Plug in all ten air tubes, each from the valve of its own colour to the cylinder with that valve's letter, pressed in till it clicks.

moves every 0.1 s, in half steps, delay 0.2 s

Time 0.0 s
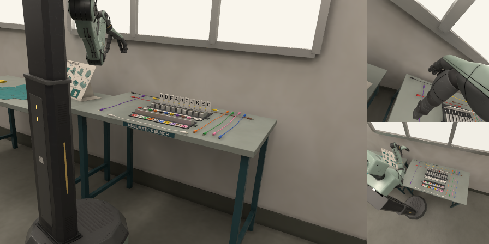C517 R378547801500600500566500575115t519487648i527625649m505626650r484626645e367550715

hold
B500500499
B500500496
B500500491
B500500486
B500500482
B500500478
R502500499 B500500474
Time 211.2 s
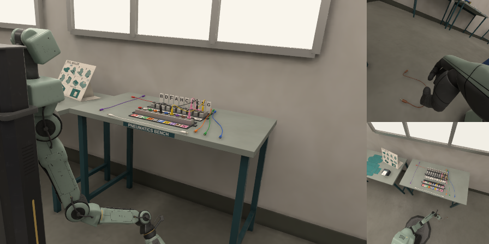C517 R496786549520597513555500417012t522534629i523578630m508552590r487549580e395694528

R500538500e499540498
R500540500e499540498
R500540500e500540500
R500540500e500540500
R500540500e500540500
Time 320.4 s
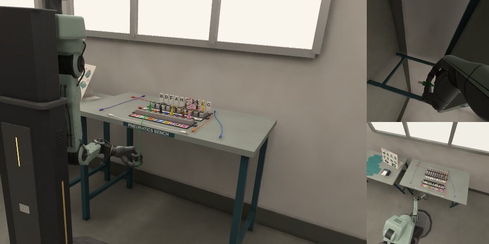C517 R450691636579540453554493584000t522541628i525566630m508552582r487548573e385641554

hold
Rm500501497r500501497
R499498498
R490488485
R481478472m500501499r500502499
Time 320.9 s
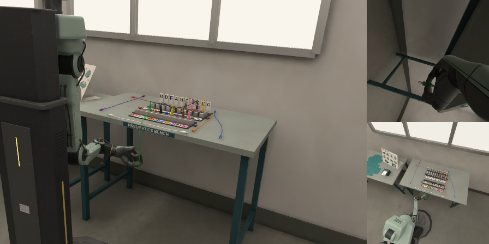C517 R450691636579540453554493584000t522541628i525566630m508553577r487550569e385641554

R474464462501502497500
R470448455499504496500
R467426459499504496500
R472406466499504496500
R477388477501506494500
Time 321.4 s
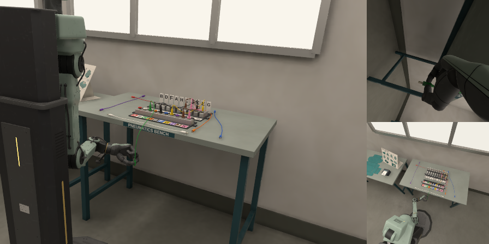C517 R443681627579538452555491583000t522541628i525566630m508554576r487552568e385641542

R482374488500506493500
R487366499500506493500
R492364506503504493500
R493364512503504493500
R497364517502504492500
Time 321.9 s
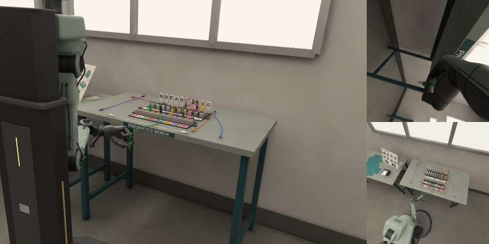C517 R438644623579536451557487581000t522541628i525566630m508554576r487552568e386641542

R499364523502504492500
R502366528503504493500
R504366534503502493500
R505370540503500493500
R507374546503500493500
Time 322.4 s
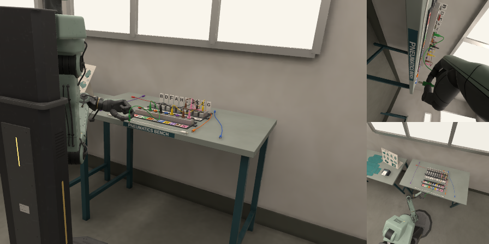C517 R437610629580534450558482579000t522541628i525566630m508554576r487552568e383640565

R508378550
R509384557502500496500
R512388560504498495500
R517390564
R520394569502496496500
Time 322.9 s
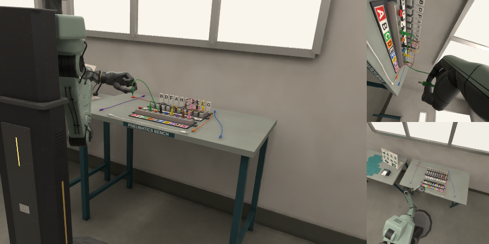C517 R440573644581532451557477579000t522541628i525566630m508554576r487552568e381628599

R529398575502496496500
R541404578502496496500
R556418583501494497500
R570436585501494497500
R586460584501494497500
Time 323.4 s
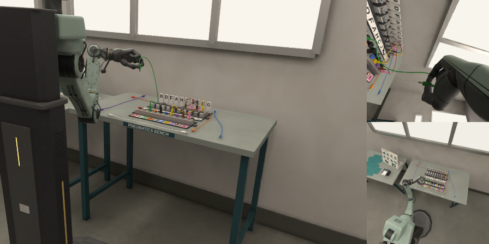C517 R448547663582531452555475580000t522541628i525565630m508554576r487552568e386606626

R599484582500492500500
R606512578
R610534573498492501500
R607552568498492501500
R602568561499492503500
